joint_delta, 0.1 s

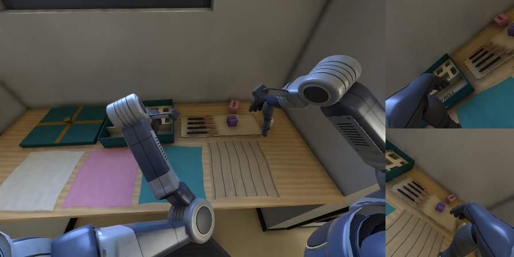R joints 62 81 -58 117 67 -98 43, 451 -247 1071, 0 0 -100, 100 0 0, 96, tips 15 -11 123, 21 104 125, 4 105 125, -13 105 122, -28 103 103. L joints -59 55 56 113 -44 -97 -24, 482 113 989, 0 0 -100, -100 0 0, 96, tips 15 12 123, 21 -106 124, 4 -106 125, -13 -107 122, -28 -104 102. Torso joints 557. Base. Camera 112 -6 1416, 67 -3 -74, -5 -100 0

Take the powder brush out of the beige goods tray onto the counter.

R477493478492474511513482t500511501i500487501m500488500r500488500l500492505
